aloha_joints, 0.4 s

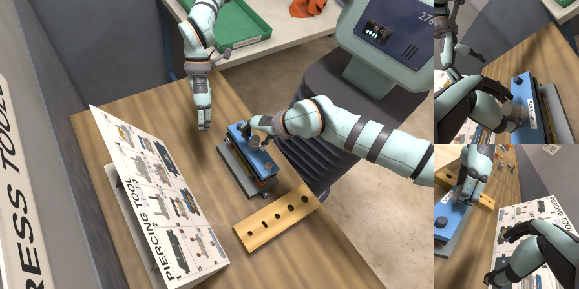R joints 43 57 -38 100 99 -72 6, 490 -207 187, 0 1 -100, 59 81 0, 65, tips 13 0 104, 20 78 105, 5 79 105. L joints 82 31 -88 98 82 -46 32, 412 -75 158, 0 2 -100, -33 94 1, 32, tips 13 -17 105, 20 -62 106, 6 -62 106. Torso joints 374. Base. Camera 784 114 741, -40 -35 -85, -75 66 9
[1.434, 0.540, -1.537, 1.709, 1.431, -0.794, 0.565, 0.40, 0.013, -0.017, 0.105, 0.020, -0.062, 0.106, 0.006, -0.062, 0.106, 0.747, 1.002, -0.665, 1.749, 1.730, -1.264, 0.096, 0.81, 0.013, 0.000, 0.104, 0.020, 0.078, 0.105, 0.005, 0.079, 0.105, 0.374, 0.000, 0.000, 0.000]

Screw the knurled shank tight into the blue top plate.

[1.382, 0.504, -1.488, 1.802, 1.123, -1.092, 1.293, 0.24, 0.013, -0.023, 0.105, 0.020, -0.056, 0.106, 0.006, -0.056, 0.106, 0.747, 1.000, -0.666, 1.747, 1.728, -1.263, 0.095, 0.80, 0.013, 0.000, 0.104, 0.020, 0.079, 0.105, 0.005, 0.079, 0.105, 0.375, 0.000, 0.000, 0.000]
